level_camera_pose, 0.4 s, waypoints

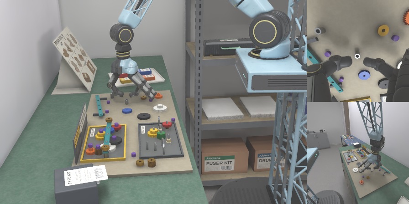R -139 588 1550, 1 100 -1, 97 -2 -24, 25, tips 0 -25 158, 30 119 162, 0 23 160, -30 125 157. Base. Camera 639, -1 37 93, 100 3 0
R465647637501600499597498476025t500500500i500500500m500500500r500500500 B500500500

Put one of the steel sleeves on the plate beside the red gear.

R465651637501600499597498476019t500502499i500504496m500497499r500497503
